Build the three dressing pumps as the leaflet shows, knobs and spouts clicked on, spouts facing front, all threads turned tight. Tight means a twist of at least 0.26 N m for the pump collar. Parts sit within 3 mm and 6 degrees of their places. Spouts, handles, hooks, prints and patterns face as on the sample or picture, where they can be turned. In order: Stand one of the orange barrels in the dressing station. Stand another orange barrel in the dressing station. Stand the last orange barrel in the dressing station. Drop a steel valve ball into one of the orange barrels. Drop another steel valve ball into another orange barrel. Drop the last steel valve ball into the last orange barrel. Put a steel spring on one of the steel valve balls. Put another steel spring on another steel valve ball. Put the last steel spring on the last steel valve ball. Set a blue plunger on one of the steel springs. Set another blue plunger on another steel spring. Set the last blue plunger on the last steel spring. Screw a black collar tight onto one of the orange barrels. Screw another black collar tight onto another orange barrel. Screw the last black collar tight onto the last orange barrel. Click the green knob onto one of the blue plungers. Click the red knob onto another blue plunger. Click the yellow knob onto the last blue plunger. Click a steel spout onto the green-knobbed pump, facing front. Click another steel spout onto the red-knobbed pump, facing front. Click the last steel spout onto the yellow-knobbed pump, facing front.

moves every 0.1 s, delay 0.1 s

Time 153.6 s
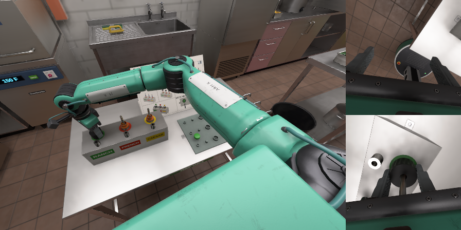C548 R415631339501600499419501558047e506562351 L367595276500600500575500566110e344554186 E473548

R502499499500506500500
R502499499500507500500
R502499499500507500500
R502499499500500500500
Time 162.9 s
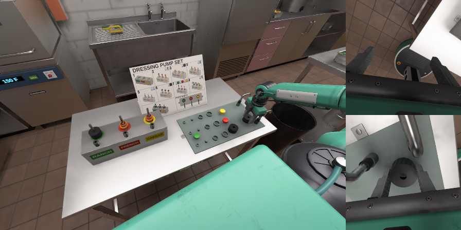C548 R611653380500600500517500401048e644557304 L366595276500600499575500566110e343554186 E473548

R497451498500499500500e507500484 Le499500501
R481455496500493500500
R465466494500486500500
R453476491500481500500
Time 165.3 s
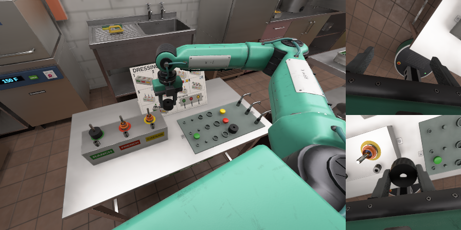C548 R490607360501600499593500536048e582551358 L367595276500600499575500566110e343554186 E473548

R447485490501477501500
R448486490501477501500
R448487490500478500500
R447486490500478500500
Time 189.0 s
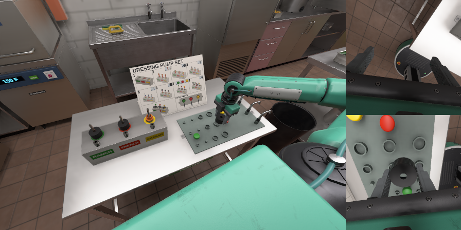C548 R557634364500600500555500417048e634560321 L366595276500600499575500566110e343554186 E473548

R450476499500468500500e470502537
R449477499500468500500e467503537
R449477498500468500500
R449476498500468500500
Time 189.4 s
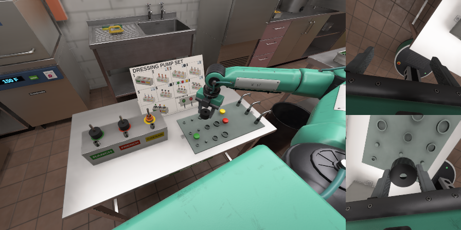C548 R535624364500600500587500452048e620562337 L366595276500600499575500566110e343554186 E473548

R450476498500468500500
R450476499500468500500
R449477499500468500500
R449476499501468501500e453491526
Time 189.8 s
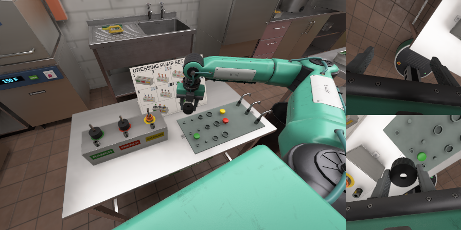C548 R514614364501600499600499497048e602561350 L367595276500600499575500566110e343554186 E473548

R449476498501468501500
R450476498500468500500
R450477498500467500500
R450477499500467500500
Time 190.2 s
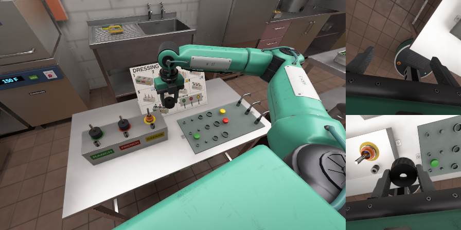C548 R492605364501600499590500544048e581557359 L367595276500600499575500566110e344554186 E473548

R451477499501468500500
R454480498501470500500
R467494498501475501500
R483507499500481501500
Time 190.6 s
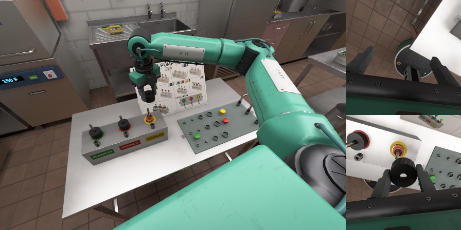C548 R472596363501600500561500579048e562554362 L367595276500600499575500566110e344554186 E473548

R495509500500489501500
hold
hold
hold
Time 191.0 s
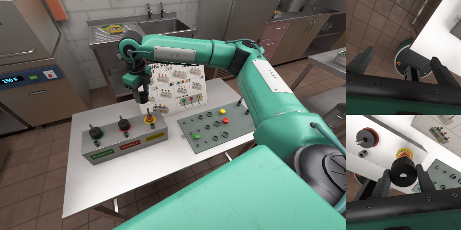C548 R469599364500600500550500587048e560555362 L367595276500600500575500566110e344554186 E473548

hold
hold
R502500500
hold
R502499500
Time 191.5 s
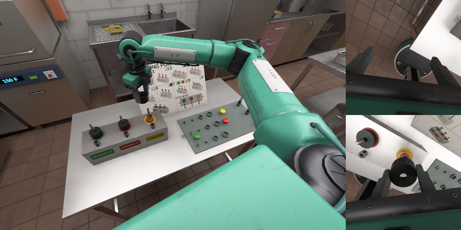C548 R469599364500600500550500586048e561555363 L367595276500600500575500566110e344554186 E473548

R502499500
hold
hold
R505510497499500500500
R509521495
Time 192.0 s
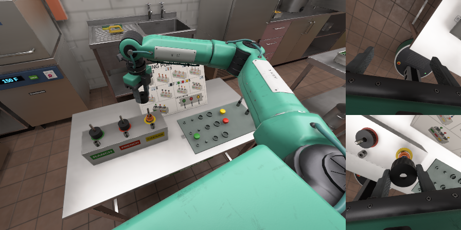C548 R470601364500600500550500586048e561556363 L367595276500600500575500566110e344554186 E473548

R511530495499500499500
R510532495499500500500
R506530497499500500500e506513499
R503524498e502510499
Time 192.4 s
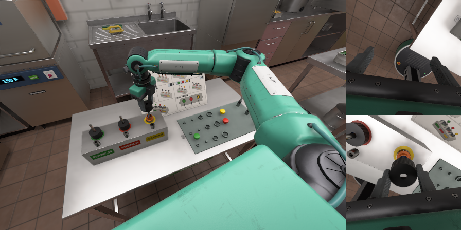C548 R473614362501600498550502586048e565562362 L367595276500600500575500566110e344554186 E473548

R501520499e498507500
R501521499e499511499
R501521500e499513499
R501518500e500509499
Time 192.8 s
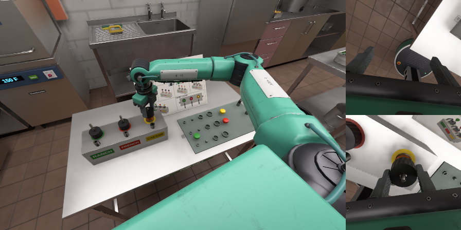C548 R473624362501600498550501586048e565567362 L367596276500600500575500566110e344554186 E473548

R502513499
hold
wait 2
R501502500
R500504499
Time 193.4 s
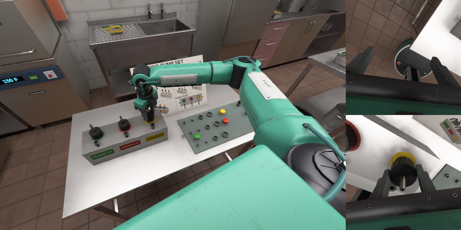C548 R473627362501600498550501586048e565568362 L367596276500600500575500566110e344554186 E473548

R500506499
R501505499
R502503500
R501501499
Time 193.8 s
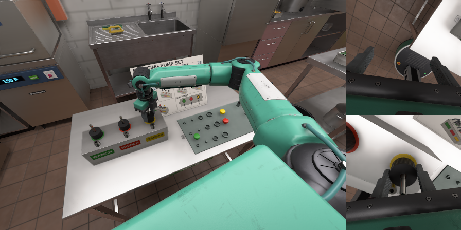C548 R473629362501600498550501586048e564569362 L367596276500600500575500566110e344554186 E473548

hold
hold
R501501499500522500500
R501501499500544500500
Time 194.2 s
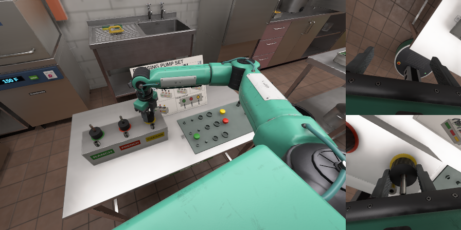C548 R472629362501600498560501580048e564569362 L367596276500600500575500566110e344554186 E473548

R501501499500553500500
R501501499500554500500
R501500499500555499500
R501500499499555499500e498503500
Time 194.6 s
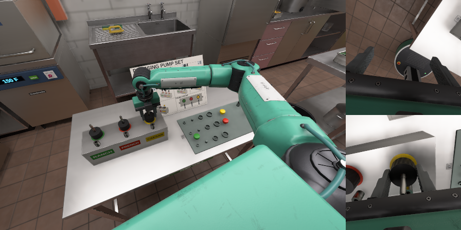C548 R472629362500600498597500525048e565571361 L367596276500600500575500566110e344554186 E473548

R501500499499555499500
R501500499499555499500
R501500499499554499500
R501500499499553499500
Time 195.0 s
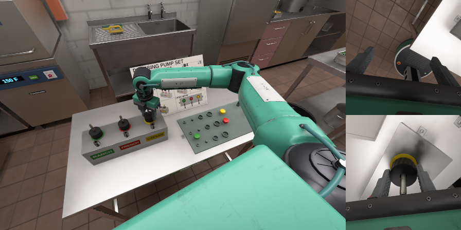C548 R472629362500600499579500439048e565573361 L367595276500600500575500566110e344554186 E473548

R501500499499554499500
R501501499498554499500
R501501499498554499500
R501501499498554499500e497503500
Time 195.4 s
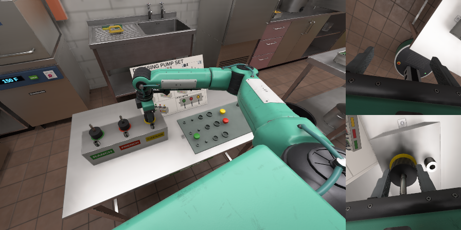C548 R472629362500600500523500403048e565575361 L367595276500600500575500566110e344554186 E473548

R501500499498554499500
R501500499498554499500
R501500499498554500500
R501500498498553500500
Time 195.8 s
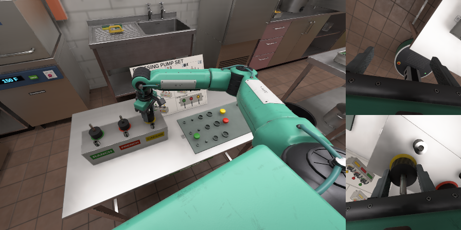C548 R472629362501600500438500422048e564577360 L367595276500600499575500566110e344554186 E473548

R501500498498554500500
R501500498498554500500
R501500498498554500500
R501500498498554501500
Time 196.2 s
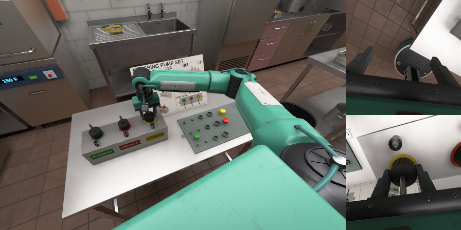C548 R473629362501600500401501488048e564580360 L367595276500600500575500566110e344554186 E473548

R501500498498555501500
R501500498498554501500
R501500498499554500500
R500500498499552500500e499506498
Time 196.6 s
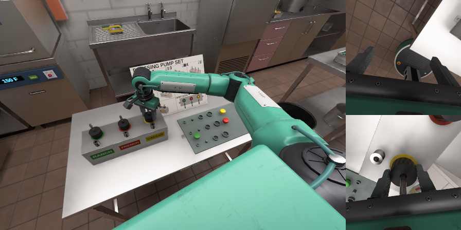C548 R473629362501600499422502563048e564583359 L367595276500600500575500566110e344554186 E473548

R500500498499539501500
R500500498499524501510
R501500498499511501500
R501500499
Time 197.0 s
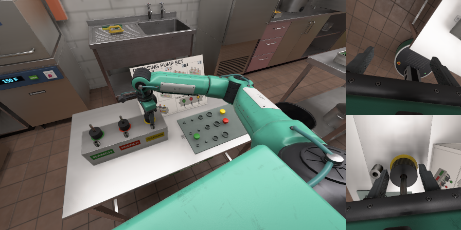C548 R473630362501600498453502588058e564585358 L367595276500600500575500566110e344554186 E473548

hold
R501499500500496500500
R501499500500478500500
R501499500500457501500
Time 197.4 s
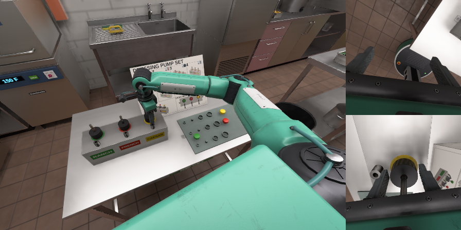C548 R472630362501600498442502582058e564585358 L367595276500600500575500566110e344554186 E473548

R502499500500447501500
R502499499500445501500
R501499499500445501500
R501499500500444501500
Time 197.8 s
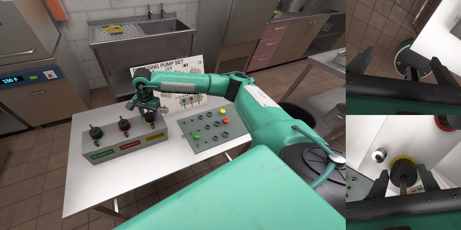C548 R472630362501600498401501516058e564582359 L367595276500600500575500566110e344554186 E473548

R501499500500445501500
R502500500500445501500
R501499500501445501500
R501499499501444501500
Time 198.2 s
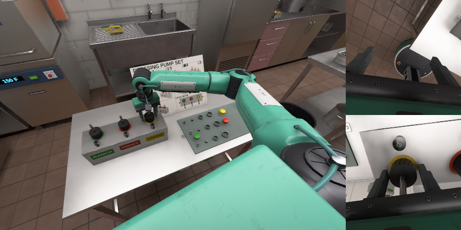C548 R472630362501600498420499440058e564579360 L367595276500600500575500566110e344554186 E473548

R501499499500444501500
R502499500500444501500
R502499500500445501500
R501499499500445501500
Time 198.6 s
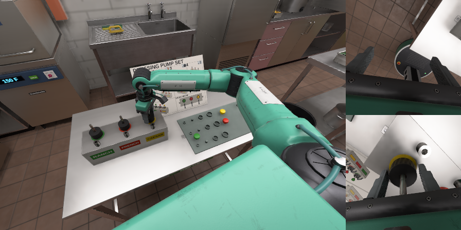C548 R473630362501600498489498401058e565576360 L367595276500600500575500566110e344554186 E473548

R501499499500444501500
R501499500500445501500
R501499500500445501500
R501499500500445501500
